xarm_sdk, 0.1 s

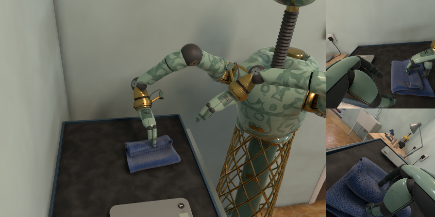R 411 -268 34, 4 20 -98, 69 70 17, 27, tips 13 12 104, 13 67 105, 5 37 62. L 356 -115 175, -7 -50 -86, -99 13 0, 27, tips 13 -12 105, 13 -66 105, 5 -37 62. Camera 1099 211 708, -71 -46 -54, -57 82 5
right.set_servo_cartesian([410.7, -268.4, 34.4, 170.0, -6.0, 136.7])
right.set_gripper_position(286)
right.move_thumb(12.9, 12.1, 104.4)
right.move_index(13.0, 66.8, 105.0)
right.move_middle(5.5, 36.7, 62.5)
left.set_servo_cartesian([356.3, -115.5, 175.3, 180.0, -30.2, -97.5])
left.set_gripper_position(283)
left.move_thumb(13.0, -12.2, 104.9)
left.move_index(12.8, -66.4, 105.1)
left.move_middle(4.8, -36.9, 62.0)

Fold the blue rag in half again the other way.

right.set_servo_cartesian([410.7, -268.2, 33.0, 170.0, -6.0, 136.7])
right.set_gripper_position(216)
right.move_thumb(12.9, 17.1, 104.4)
right.move_index(13.0, 61.9, 105.0)
right.move_middle(5.5, 36.4, 62.2)
left.set_servo_cartesian([356.4, -115.6, 175.1, 180.0, -30.2, -97.5])
left.set_gripper_position(282)
left.move_thumb(13.1, -11.7, 104.7)
left.move_index(12.5, -67.0, 105.5)
left.move_middle(4.8, -37.0, 62.1)
